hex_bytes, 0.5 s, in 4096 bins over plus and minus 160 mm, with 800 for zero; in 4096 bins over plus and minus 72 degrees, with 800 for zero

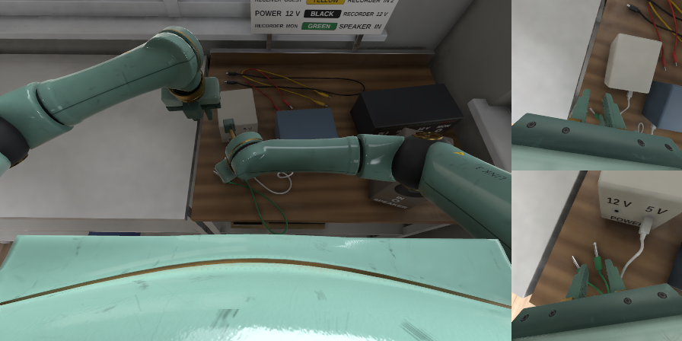R -63 589 279, -24 91 33, 81 0 59, 31. L -132 471 363, -2 98 22, 100 0 7, 26. Base. Head 0 66. Camera 1409, 0 91 41, 100 0 0

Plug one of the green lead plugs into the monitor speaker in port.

7D980E84F7FA7FF80EBEE80280B805800800800C3F800800800800800
